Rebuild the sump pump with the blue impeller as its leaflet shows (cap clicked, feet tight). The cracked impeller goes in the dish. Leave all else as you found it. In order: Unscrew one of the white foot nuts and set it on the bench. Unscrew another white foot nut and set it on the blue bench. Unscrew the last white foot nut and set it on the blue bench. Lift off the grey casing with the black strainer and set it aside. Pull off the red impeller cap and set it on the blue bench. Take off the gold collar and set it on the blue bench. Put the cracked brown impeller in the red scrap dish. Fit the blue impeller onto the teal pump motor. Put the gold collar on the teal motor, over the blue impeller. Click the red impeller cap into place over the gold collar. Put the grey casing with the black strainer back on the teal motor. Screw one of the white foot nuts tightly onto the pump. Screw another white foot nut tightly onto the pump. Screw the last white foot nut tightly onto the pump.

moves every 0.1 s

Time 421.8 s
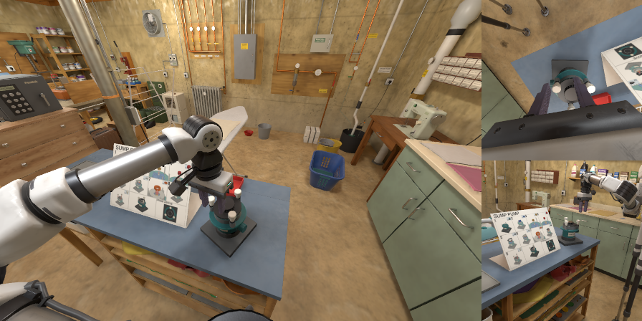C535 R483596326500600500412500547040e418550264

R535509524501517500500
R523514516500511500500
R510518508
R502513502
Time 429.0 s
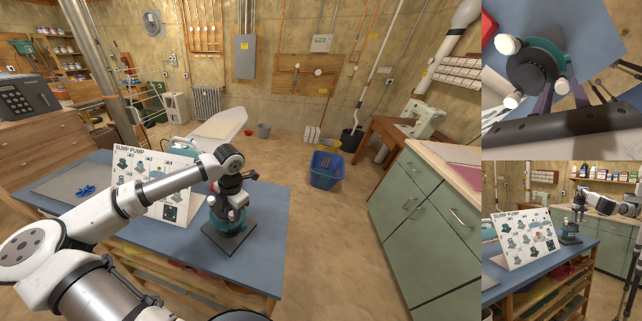C535 R493618333500600500562500421035e419571282

R500500499500559500500e500501500
R500500500500559500500e500495499
R500500500501560500500
R500500500500560500500e500503501
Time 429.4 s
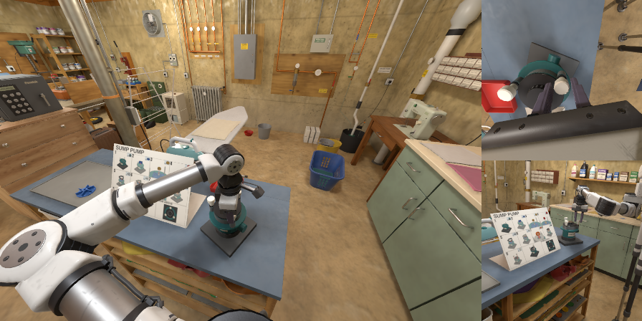C535 R493618333500600500479500402035e419572282

R500500500500560500500e500496499
R500500500500559500500
R500500499500559500500e500504501
R500500500500560500500e500495499
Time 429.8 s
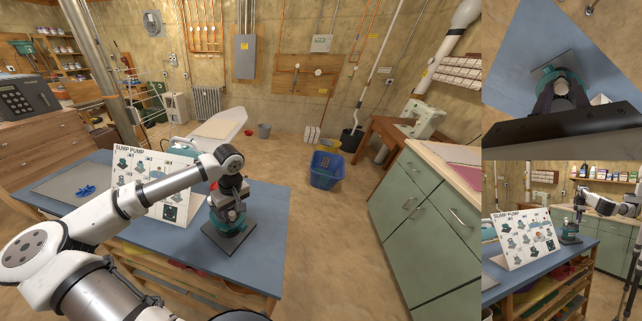C535 R493618333500600500412500453035e419572282

R500500501501560500500
R500500500501559500500e500505501
R500500500500559500483e501503502
R500500500500560501500
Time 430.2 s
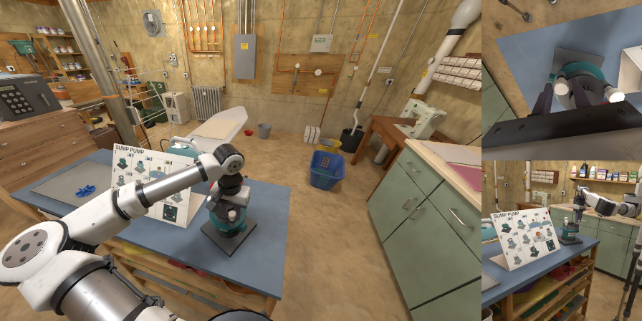C535 R493618333500600500407500537035e419572282

R500500500500547500500
R500500500500523500500
R499500500500493500500
R500500500500464500500
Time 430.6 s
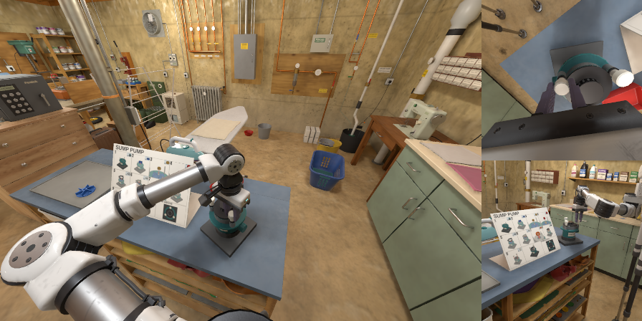C535 R493618333500600500416500553026e419574283

R500500500500446500500
R500500500500441500500
R499500500500440500500
R499500500500440500500
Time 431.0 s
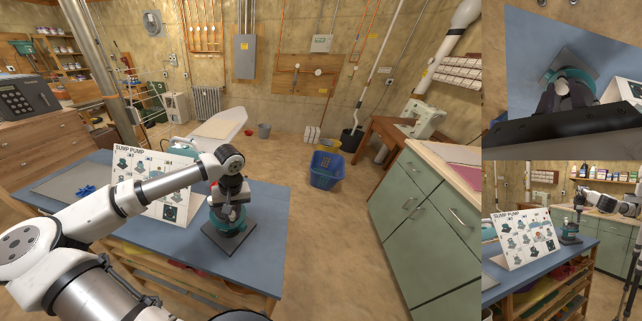C535 R493618333500600500404500471026e419568281

R499500501500440500500
R500500501500440500500
R500500501500440500500
R500499500500441500500
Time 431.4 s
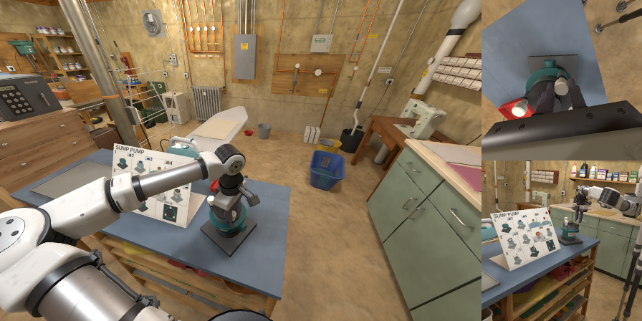C535 R493618333500600500461500408026e420560280

R500499500500441500500
R500499500500440500500
R500499500500440499500e502492497
R500499500500440499500e501498499
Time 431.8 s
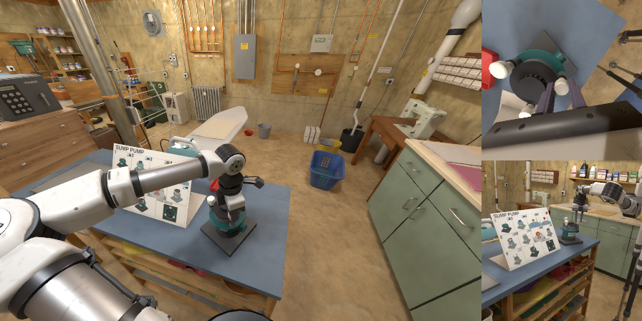C535 R493617333500600500546500411026e422553278

R500499500500440499500e500501500
R500499500500440499500e501499500
R500499500500441499500e500502500
R500499500500441499500e499503500
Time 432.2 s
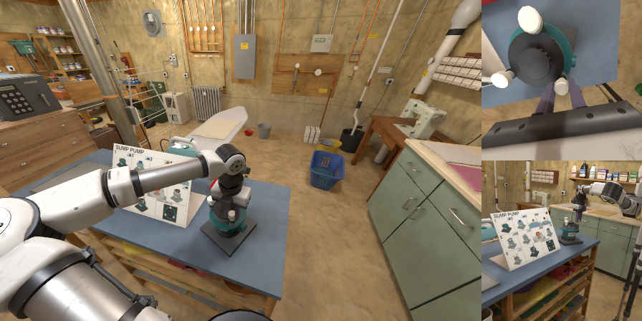C535 R493617333499600500598501478026e422552278

R500499500500440499500e500499499
R500499500500440499500e499503500
R500499500500440499500
R500499500500440499500e499502499
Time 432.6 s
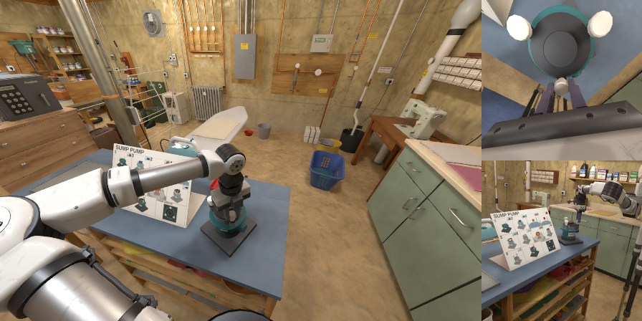C535 R493618333499600500579501561026e422552278

R500499500500440499500e500500499
R500499500500440499500e499504500
R500499500500440500500e500500500
R501498500500440500500
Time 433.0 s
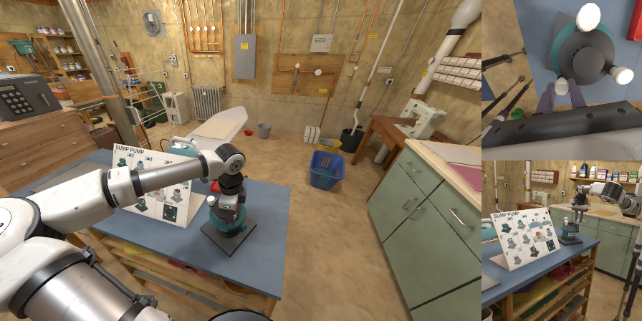C535 R493617333500600500504500600026e422552278

R501498500500453500500
R501499500500477500500
hold
hold
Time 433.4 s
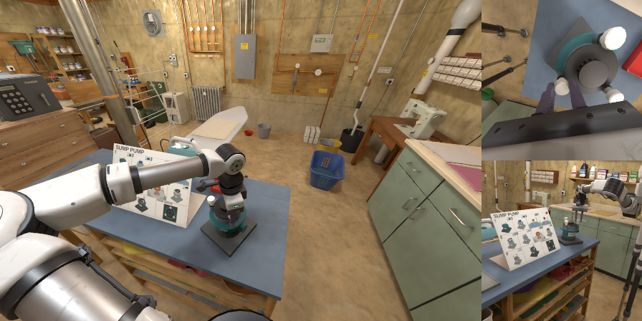C535 R493617333500600500472500596026e423548277

R500499500500500500510
R501499500500500500508
hold
hold
R500500500500505500500
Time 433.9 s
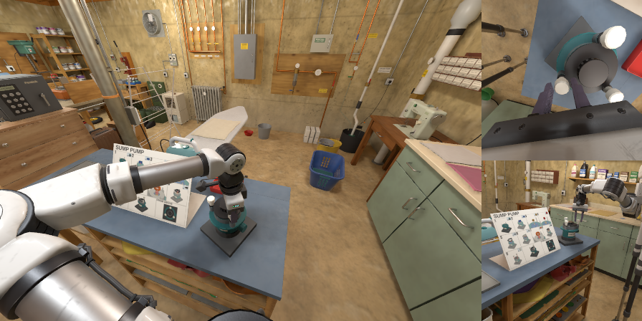C535 R493617333500600500473500596034e423548277

R499501500500525500500
R499501500500546500500e493521504
R500500500500557500500
R500500500500559500500
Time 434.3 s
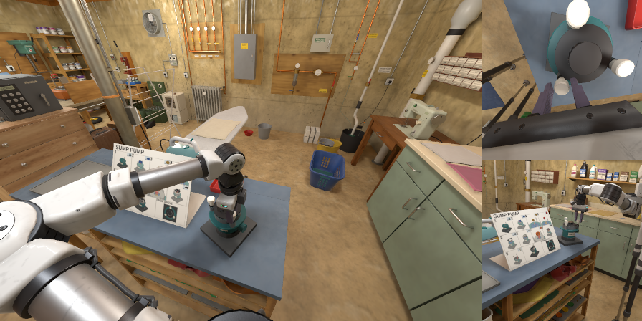C535 R493617333500600500538500593034e421555278

R500500500501560500500
R499500500501560500500
R499500500500559500500
R500500500500559500500e498521506
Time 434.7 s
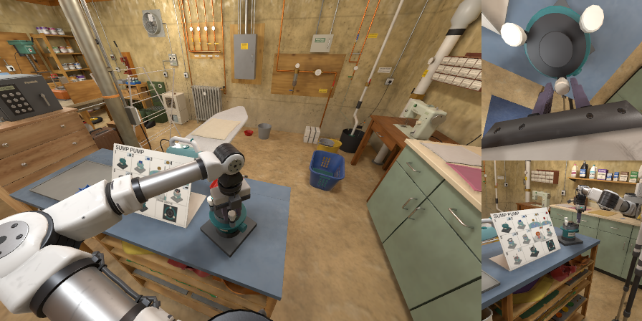C535 R493617333500600500595500531034e420563280

R500501500500560500500
R500501500500560500500
R500500500501559500500
R500500500501559500500e500505501
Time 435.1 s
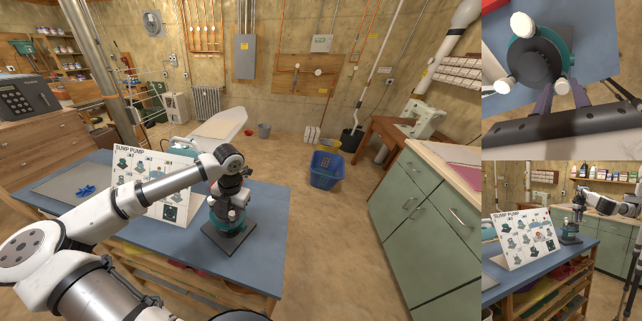C535 R493617333501600500585500447034e419571282

R500500500500560501500e500497500
R500500500500560501500
R500500500500559500500e500504501
R500500500500559500500e499496498
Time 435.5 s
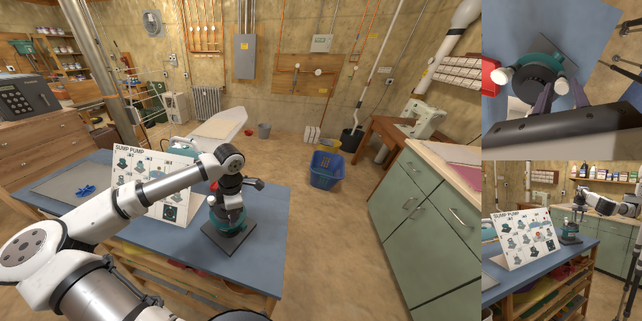C535 R493617333500600500514500401034e419572282

R500500500500560500500
R500500499500560500500e500505501
R500500500500559500500e500497499
R500500500500559500500
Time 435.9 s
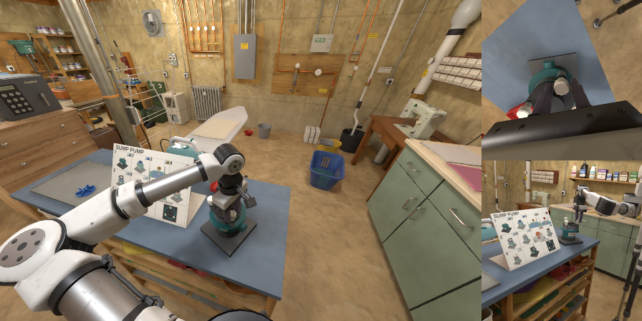C535 R493617333500600500433500426034e419571282

R500500500500560500500e499506501
R500500500500560500500e500496499
R500500500500560500500
R500500500500559500484e500506502
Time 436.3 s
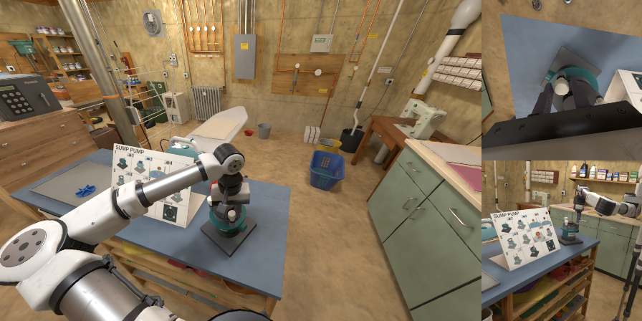C535 R493617333500600499400500505034e419572282

R500500500500559500500
R499500500501556500500
R499500500501536500500
R499500500500509501500
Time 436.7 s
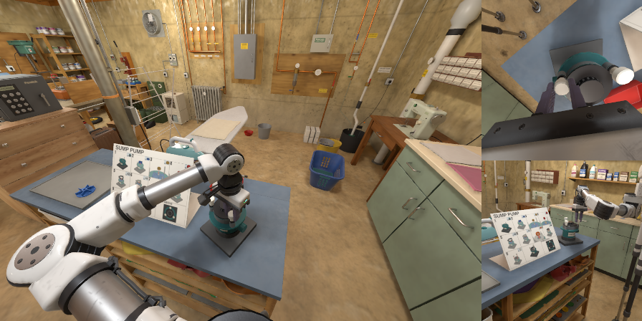C535 R493617333501600500422501563026e419577283

R499500500500478501500
R499500500500453500500
R499500500500442500500
R499500500500439500500
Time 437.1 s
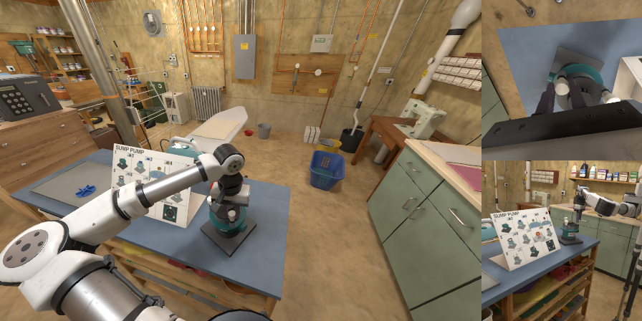C535 R493618333500600500400500503026e419573283

R499500500500439500500
R499500500500439500500
R499500500499439500500
R499500500499439500500
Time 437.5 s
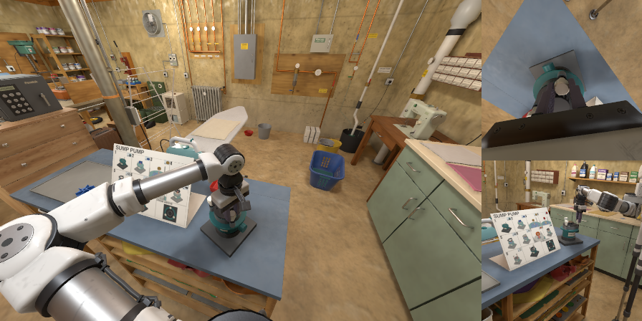C535 R493617333500600500434500425026e419565281

R499500500499439500500
R499500500500439500500
R500500500500439500500
R500499500499439500500
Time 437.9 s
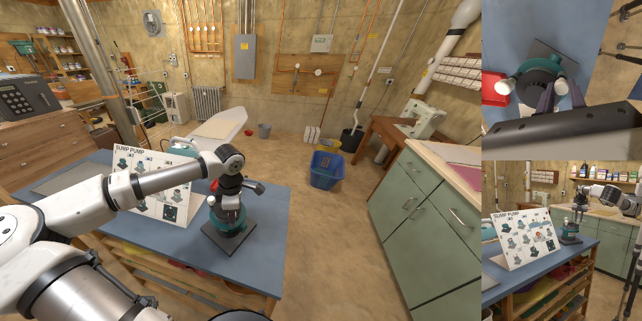C535 R493617333500600500515500401026e421557278

R500499500499439500500
R500499500499440500500e501495499
R500499500499440500500e500501501
R500499500500440500500e498505501
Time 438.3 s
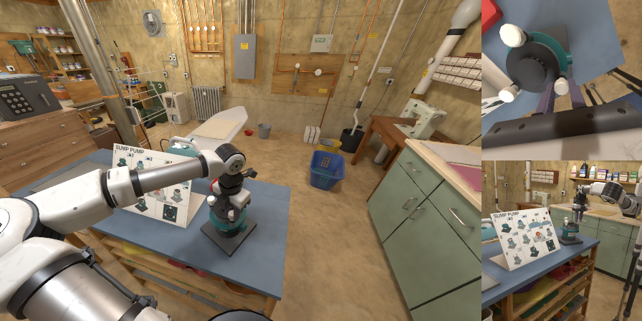C535 R493617333500600500586500449026e422552277

R500499500500440499500
R500499500500440499500e499503500
R500499500500440499500e501500500
R500499500500441499500e499505501
